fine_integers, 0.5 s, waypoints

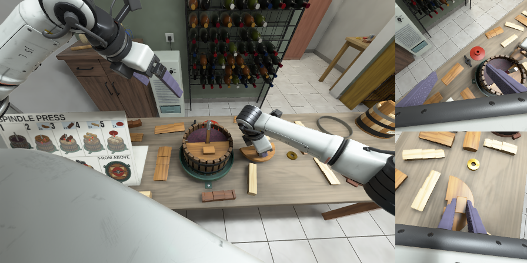R 552 -82 49, 30 -40 -87, -80 -59 0, 26. L 453 309 315, 54 -5 -84, -9 -100 0, 128. Base. Camera 140 33 565, 58 27 -76, 43 -91 0
55236,-8174,4911,25283,-12758,6732,2566,45279,30920,31497,29833,-1343,8855,12800,0,0,0

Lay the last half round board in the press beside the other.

56804,-5015,13460,28510,-5619,3864,40,45261,30928,31500,29834,-1341,8858,12800,-1,1,0
